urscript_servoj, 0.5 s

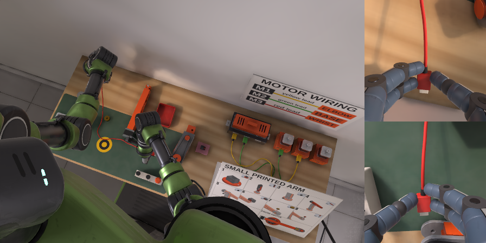R joints -51 5 71 25 -105 44, 264 66 60, 2 -3 -100, 99 13 1, 10, tips 0 -17 144, 12 7 146, -12 12 146. L joints 16 9 66 -42 -77 -77, 474 412 68, 5 3 -100, -30 95 1, 10, tips 0 14 145, 12 -10 146, -12 -16 146. Torso joints 816. Base. Camera 117 -157 1285, 25 12 -96, 41 -91 -1
servoj([-0.8817, 0.0806, 1.2356, 0.4425, -1.8398, 0.7595]) # right
rq_move(235) # right
set_thumb([0.000, -0.017, 0.144]) # right
set_index([0.012, 0.007, 0.146]) # right
set_middle([-0.012, 0.012, 0.146]) # right
servoj([0.2819, 0.1586, 1.1563, -0.7337, -1.3461, -1.3410]) # left
rq_move(235) # left
set_thumb([0.000, 0.014, 0.145]) # left
set_index([0.012, -0.010, 0.146]) # left
set_middle([-0.012, -0.016, 0.146]) # left
set_torso([0.816])
set_base([0.000, 0.000, 0.0000])

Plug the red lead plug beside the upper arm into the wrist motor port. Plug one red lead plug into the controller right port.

servoj([-0.9489, -0.0307, 1.5839, 0.4303, -1.8603, 0.6661]) # right
rq_move(255) # right
set_thumb([0.000, -0.007, 0.141]) # right
set_index([0.012, 0.000, 0.143]) # right
set_middle([-0.012, 0.004, 0.143]) # right
servoj([0.2571, -0.1937, 1.7599, -0.8802, -1.3784, -1.3944]) # left
rq_move(255) # left
set_thumb([0.000, 0.004, 0.141]) # left
set_index([0.012, -0.001, 0.143]) # left
set_middle([-0.012, -0.007, 0.144]) # left
set_base([0.000, 0.000, 0.0001])
